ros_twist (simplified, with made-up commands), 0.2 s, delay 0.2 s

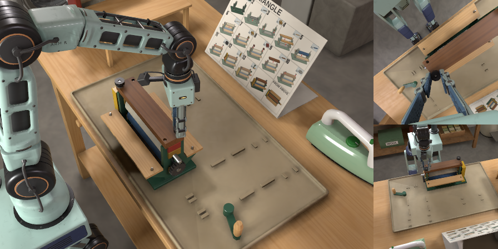R 413 -40 224, 0 0 -100, 35 94 0, 27. Base. Camera -9 -695 1112, 37 55 -75, 83 -56 0

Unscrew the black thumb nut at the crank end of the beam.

twist: {linear: {x: -0.001, y: 0.001, z: 0.002}, angular: {x: 0.01, y: -0.01, z: -1.51}}
gripper: {position: 0.042}
cmd_vel: {linear: {x: 0.000, y: 0.000}, angular: {z: 0.00}}
